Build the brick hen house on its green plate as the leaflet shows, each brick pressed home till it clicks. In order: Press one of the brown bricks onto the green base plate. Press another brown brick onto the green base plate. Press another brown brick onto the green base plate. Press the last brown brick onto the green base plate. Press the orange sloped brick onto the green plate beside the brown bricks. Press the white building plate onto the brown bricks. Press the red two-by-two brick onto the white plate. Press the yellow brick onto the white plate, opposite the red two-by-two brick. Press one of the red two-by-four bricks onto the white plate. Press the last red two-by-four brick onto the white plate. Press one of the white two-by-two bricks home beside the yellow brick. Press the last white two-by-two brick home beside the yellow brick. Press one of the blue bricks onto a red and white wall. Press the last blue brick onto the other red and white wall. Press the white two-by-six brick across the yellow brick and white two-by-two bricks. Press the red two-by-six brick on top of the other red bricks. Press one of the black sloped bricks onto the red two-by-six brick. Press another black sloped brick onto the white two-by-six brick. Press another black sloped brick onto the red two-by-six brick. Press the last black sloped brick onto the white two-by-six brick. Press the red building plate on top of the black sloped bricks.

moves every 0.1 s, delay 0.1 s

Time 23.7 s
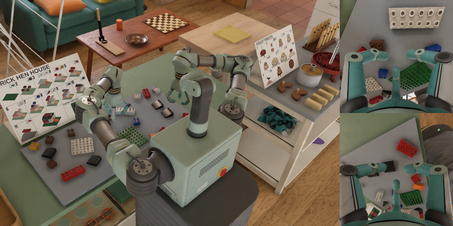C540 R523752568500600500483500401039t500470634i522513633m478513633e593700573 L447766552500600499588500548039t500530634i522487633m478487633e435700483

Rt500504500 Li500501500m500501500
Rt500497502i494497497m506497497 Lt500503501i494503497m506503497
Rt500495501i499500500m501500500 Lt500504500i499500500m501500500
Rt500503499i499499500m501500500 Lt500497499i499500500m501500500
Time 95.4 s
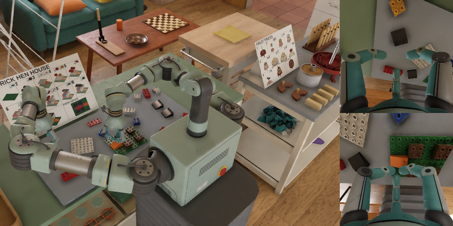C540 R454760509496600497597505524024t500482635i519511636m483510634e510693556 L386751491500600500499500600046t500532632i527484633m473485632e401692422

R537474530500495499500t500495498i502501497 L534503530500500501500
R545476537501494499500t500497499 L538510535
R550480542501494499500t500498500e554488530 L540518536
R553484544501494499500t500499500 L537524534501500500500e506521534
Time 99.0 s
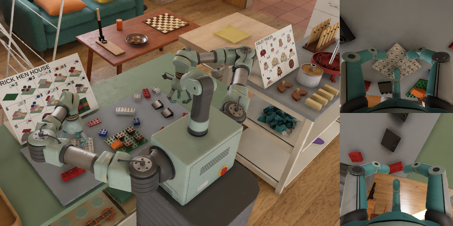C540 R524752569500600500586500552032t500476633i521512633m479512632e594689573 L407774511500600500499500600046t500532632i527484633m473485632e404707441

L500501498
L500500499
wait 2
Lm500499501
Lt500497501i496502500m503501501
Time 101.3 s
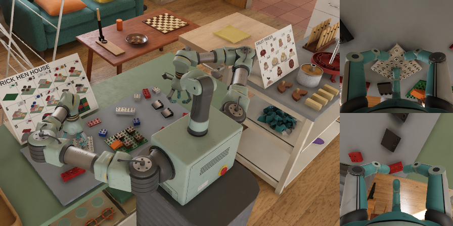C540 R524752569500600500586500552032t500476633i521512633m479512632e594689573 L408774512500600500499500600038t500526633i522488632m475485633e405708441

L523469503500493500500i488506493m512507494
L539469507500489500500
L552474509500486500500
L561482511500485500500
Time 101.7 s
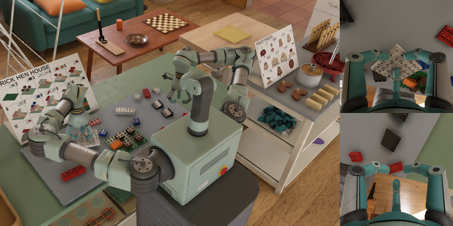C540 R524752569500600500586500552032t500476633i521512633m479512632e594689573 L416764513500600500490500599038t500526633i522487632m474486633e405702443

L564488512500484500500
L565494512500484500500
L565498512500484499500
L560502511500485499500
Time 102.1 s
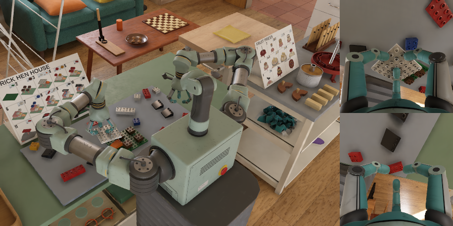C540 R524752569500600500586500552032t500476633i521512633m479512632e594689573 L438760518499600500471500596038t500526633i522487632m474486633e409701452

L552505510500486499500
L540508507500489500500
L529510504500491500500
L516508501
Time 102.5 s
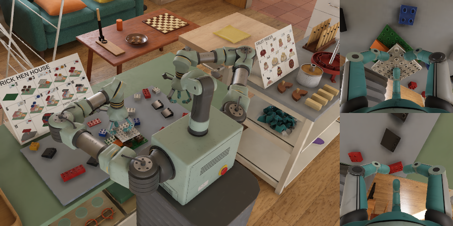C540 R524752569500600500586500552032t500476633i521512633m479512632e594689573 L456762522499600500456500590038t500526633i522487632m474486633e415705463

L508506500500497499500
L502503499
hold
L500499499501500500500
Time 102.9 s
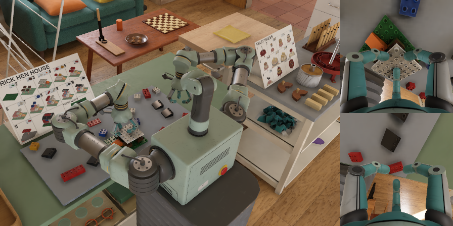C540 R524752569500600500586500552032t500476633i521512633m479512632e594689573 L459765522500600500453500588038t500526633i522487632m474486633e417708466

hold
hold
L498501498500500498500
L497504497500501497500
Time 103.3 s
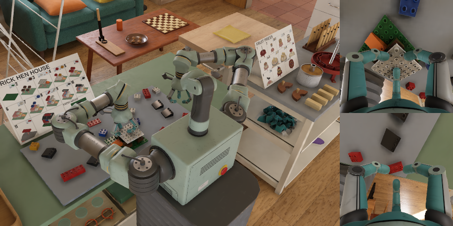C540 R524752569500600500586500552032t500476633i521512633m479512632e594689573 L459765523500600500453500588038t500526633i522487632m474486633e417708466

L497505497
L498504498
L499502499
hold
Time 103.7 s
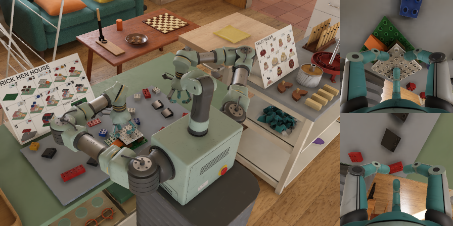C540 R524752569500600500586500552032t500476633i521512633m479512632e594689573 L458767522503600500454501589038t500526633i522487632m474486633e416710464

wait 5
L501499498
hold
L501500498
L500500498
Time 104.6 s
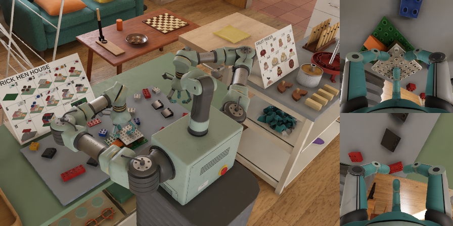C540 R524752569500600500586500552032t500476633i521512633m479512632e594689573 L458767522503600500454501589038t500526633i522487632m474486633e416710464

L500501498
L500501498
hold
L500500499
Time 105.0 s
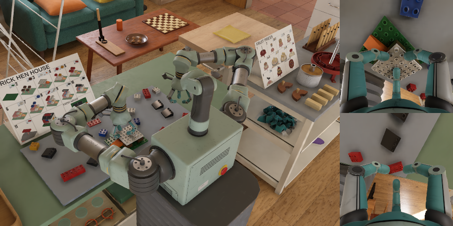C540 R524752569500600500586500552032t500476633i521512633m479512632e594689573 L458768522503600500454501589038t500526633i522487632m474486633e416710464

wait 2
Lt500496498i494504496m507503497
L500499499t500501500i499500500m501500500
L500498499t500502500i501499500m499499500
L500497499t500503500i503498500m497498500
L500495498t500504500i504498500m496498502
L501493496i504498500m498499500
